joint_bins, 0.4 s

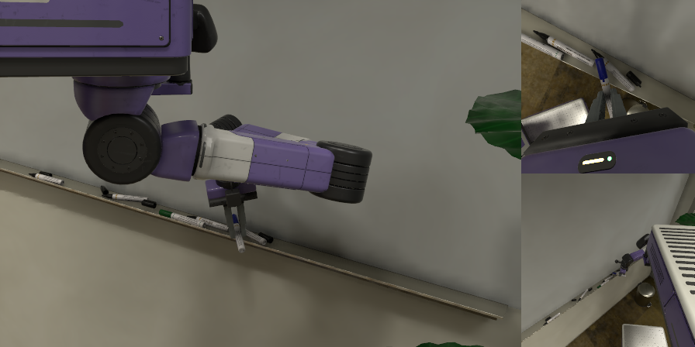R joints 6 80 -100 127 -119 87 38, 590 348 896, 19 16 -97, 98 -11 18, 14. Torso joints 424. Camera 256 -986 1548, 26 90 -34, 96 -26 4

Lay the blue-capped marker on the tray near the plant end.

160 145 118 127 131 100 44 0 128
